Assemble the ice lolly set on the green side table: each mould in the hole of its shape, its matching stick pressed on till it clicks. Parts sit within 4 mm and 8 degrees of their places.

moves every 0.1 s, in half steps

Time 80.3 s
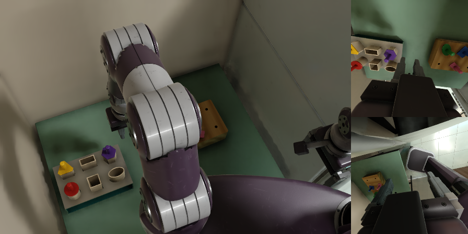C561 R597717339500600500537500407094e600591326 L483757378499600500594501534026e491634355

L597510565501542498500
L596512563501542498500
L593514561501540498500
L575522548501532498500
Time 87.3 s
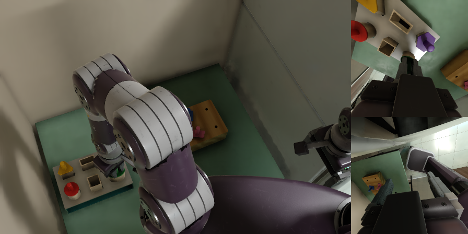C561 R597717339500600500537500407094e600591326 L473769352500600500566500575016e478643344

Le514514483
Re500500500 Le514514483
hold
hold
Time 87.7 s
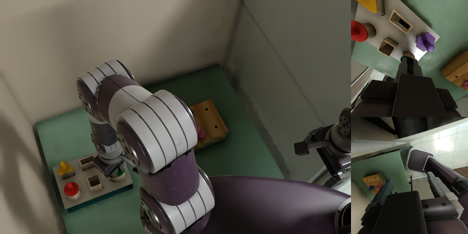C561 R597717339500600500537500407094e600591326 L473769352500600500566500575016e480643341

L501492498500500500508
L501470498
L500446500
L507434504
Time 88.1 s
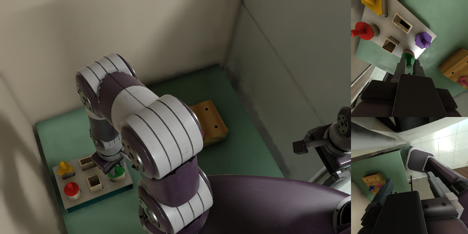C561 R597717339500600500537500407094e600591326 L473762352500600501566500575024e481638340

L533446526500506500500
L560466553498514499500
L572484572498518499500
L578498578498518499508
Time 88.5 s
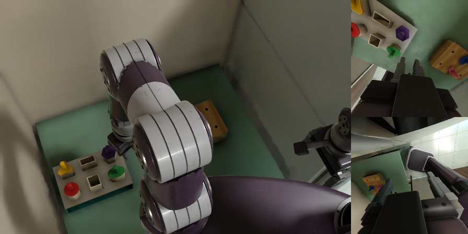C561 R597717339500600500537500407094e600591326 L485756363500600500572500569024e491631344

L581504580500516500500
L583506579501516498500
L581506577503516497500
L581506577503518497500
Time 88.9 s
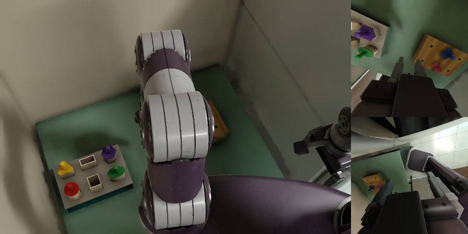C561 R597717339500600500537500407094e600591326 L502758380499600500580501560032e503635353

L583506579501518498500
L583506579501516498500
L581508577501516498500
L577512573501516498500
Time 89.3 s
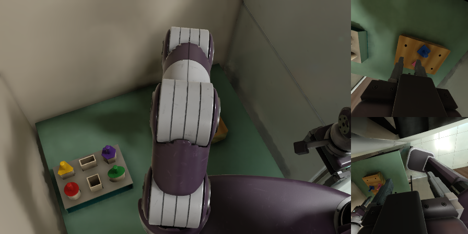C561 R597717339500600500537500407094e600591326 L518760397499600500587501550032e514641361

L561518558501514498500
L543522539503510497500
L523516519
Re497500503 L506506505501502498500e503514497
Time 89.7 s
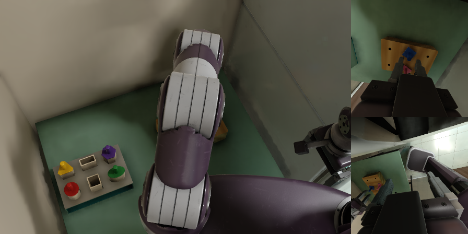C561 R597717339500600500537500407094e600591326 L526764404500600500589500545032e520648365

hold
hold
L501522498
L501548498
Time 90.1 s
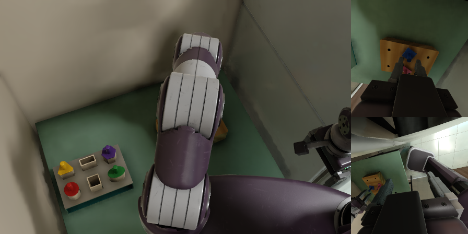C561 R597717339500600500537500407094e600591326 L526767404500600500590500544032e520650365

L500554500
L500542500
L500522497
hold
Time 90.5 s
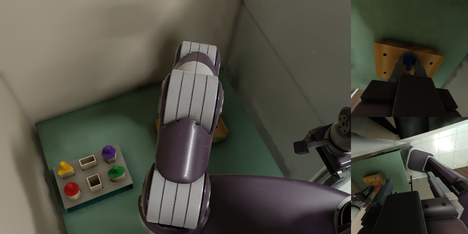C561 R597717339500600500537500407094e600591326 L526775404500600500590500544032e520658366

hold
L500498500500500500468
hold
hold
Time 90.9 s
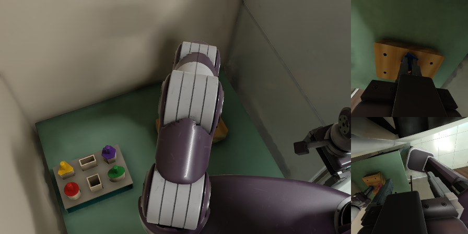C561 R597717339500600500537500407094e600591326 L526774404500600500590500544012e520658366

hold
L501496498
L501478498
L501458498503498500500
L500440497501494498500
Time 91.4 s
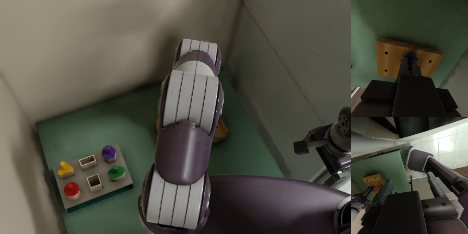C561 R597717339500600500537500407094e600591326 L526772404500600500589500545012e520654366

L495428493500492500500
L475428476499490502500
L451436456497488500500
L431456439497488500500
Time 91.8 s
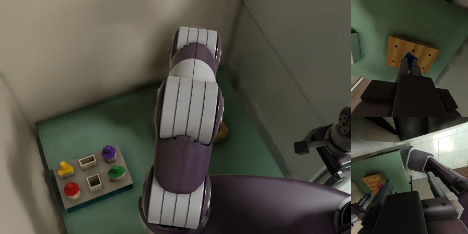C561 R597717339500600500537500407094e600591326 L521756400500600501586499551012e517640361

L422472428497488500500
L419482426499486502500
L419486426499486502500
L417488424499488502500
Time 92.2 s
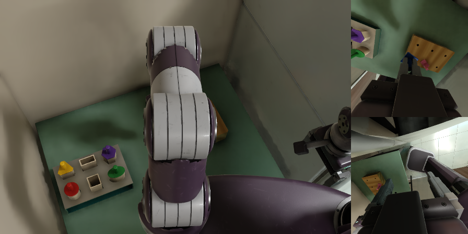C561 R597717339500600500537500407094e600591326 L505752386501600501581499559012e506632353

L417488424499488502500
L419488426499488502500
L420488424496488502500
L419488423497488503500
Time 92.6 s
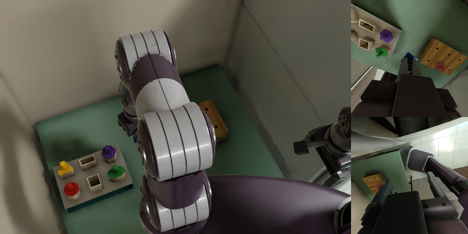C561 R597717339500600500537500407094e600591326 L487749371501600501575499566012e495627345

Re499500502 L419488423499486502500e451486450
L419488426499486502500e451486450
L419488426497488503500e454490453
L420490427497488503500e455494454
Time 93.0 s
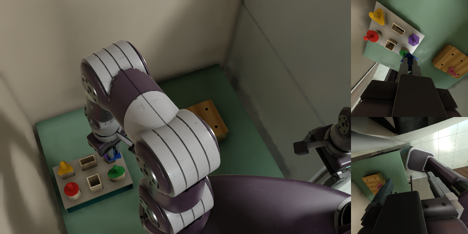C561 R597717339500600500537500407094e600591327 L470747356501600501569499572012e485624335

L428496430497488500500
L448510447497490500500
L469522468497494503500
L486516485
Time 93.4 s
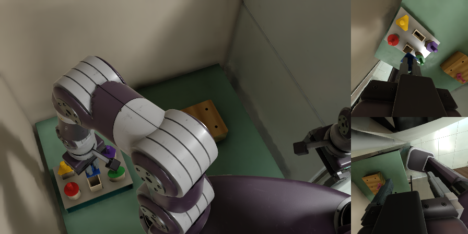C561 R597717339500600500537500407094e600591327 L458749345501600501564499577012e477626329

hold
hold
hold
L503520497
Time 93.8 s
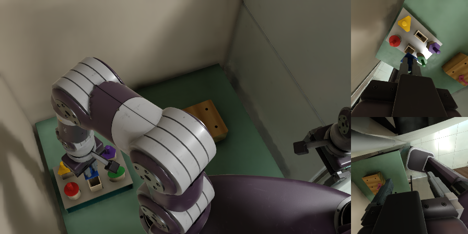C561 R597717339500600500537500407094e600591327 L458750345500600500564500577012e476627329

L503542497
L503550497
L501544498
L501534498
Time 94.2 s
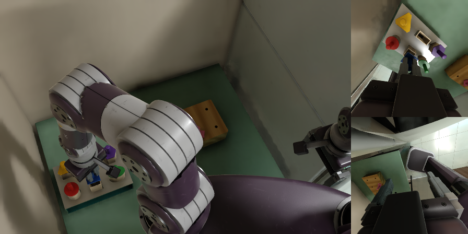C561 R597717339500600500537500407094e600591327 L458759344500600500564500577012e473635332

L500524500
L500522500
L502524501
L502524501
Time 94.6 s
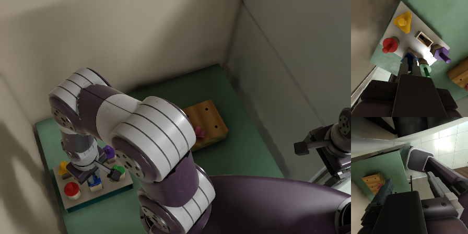C561 R597717339500600500537500407094e600591327 L458764344500600500564500577012e472639333

L501522498500498500510
L501514498501498498504
hold
L503504500
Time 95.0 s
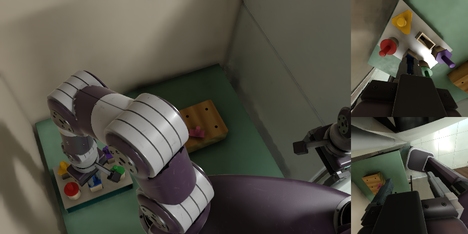C561 R597717339500600500537500407094e600591327 L458767345500600500563500578016e471642333

L504514498
L501518498
L501518498
L501512498
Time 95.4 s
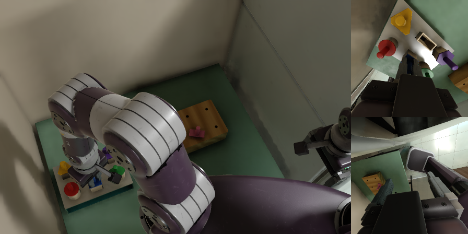C561 R597717339500600500537500407094e600591327 L458769344500600500563500578016e470644334

L501510498
hold
hold
L501492498500500500508
L501470498
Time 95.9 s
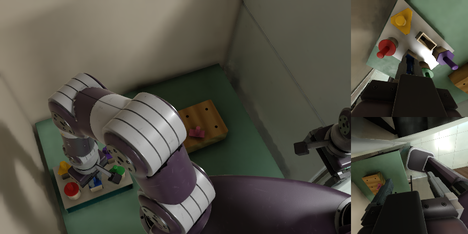C561 R597717339500600500537500407094e600591327 L458769344500600500563500578024e470644334

L500446500
L507434504500502500500
L538444520500510500500
L571464540500518500500e557468522
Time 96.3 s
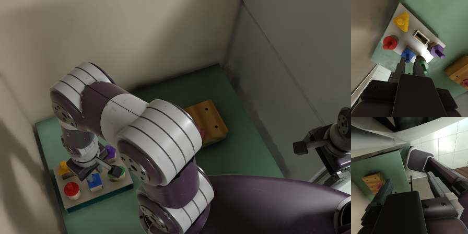C561 R597717339500600500537500407094e600591327 L459759345500600501564500577024e475633333

L593484551498522499500e567486536
L599496556498522499508
L599504556501522498500
L599506556501522498500
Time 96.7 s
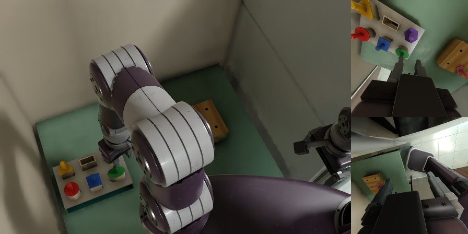C561 R597717339500600500537500407094e600591327 L478756356499600500575501566032e489631341

L599504556501522498500
L601504557501522498500
L601504557503522497500
L602506556501522496500
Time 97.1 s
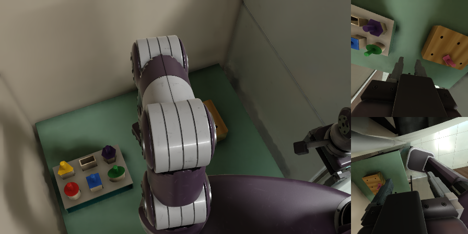C561 R597717339500600500537500407094e600591327 L501758369499600500586501552032e504633349

L602506556500522497500
L601506557501522498500
L599506556503522497500
L595508552503522497500
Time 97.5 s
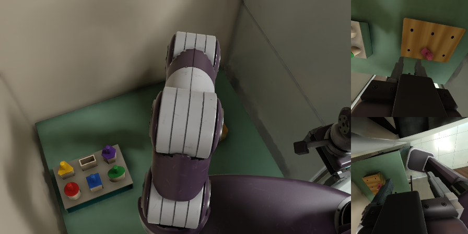C561 R597717339500600500537500407094e600591327 L521759381499600500593501538032e518637355

L577516542500518497500
Re499500502 L553522530500512497500e529536509
L527516515
L509504502501504498500
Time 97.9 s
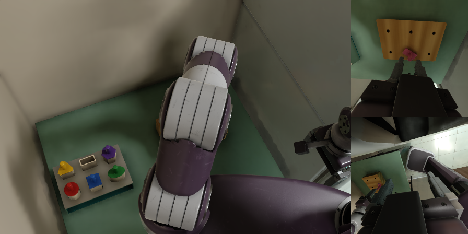C561 R597717339500600500537500407094e600591327 L533763388500600499596501529032e525644357

L501498498
hold
L500504500
L501524498
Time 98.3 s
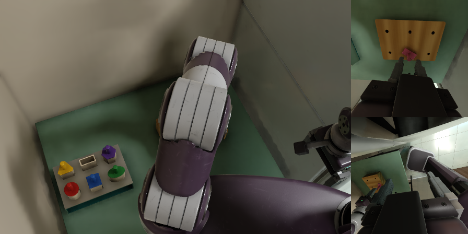C561 R597717339500600500537500407094e600591327 L533764388500600500596500528032e525644358

L500544497
L500550497
L500542497
L501522498
